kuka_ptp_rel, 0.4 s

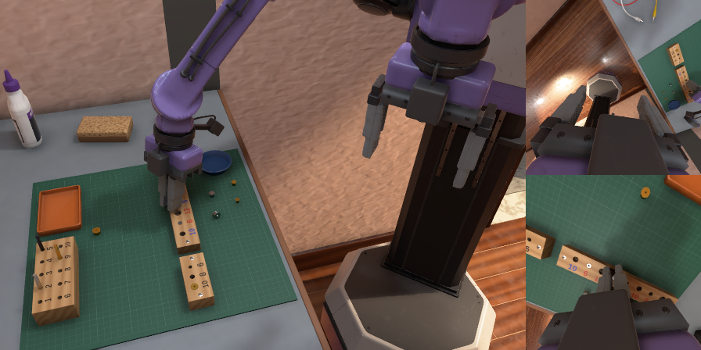R joints 129 5 -27 96 53 -35 -39, 525 -442 35, 20 -3 -98, -15 -99 0, 9. L joints 136 -14 39 48 16 -108 73, 547 -44 318, 0 0 -100, 0 -100 0, 94. Torso joints 761. Camera 1012 8 675, -66 -35 -67, -48 88 1

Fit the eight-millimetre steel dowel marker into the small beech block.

R: PTP_REL {A1 0.29, A2 -0.13, A3 -0.16, A4 0.02, A5 -0.12, A6 -0.38, A7 0.33}
R: GRIP(6.8)
L: PTP_REL {A1 -0.10, A2 -0.06, A3 -0.01, A4 -0.16, A5 0.02, A6 -0.08, A7 0.03}
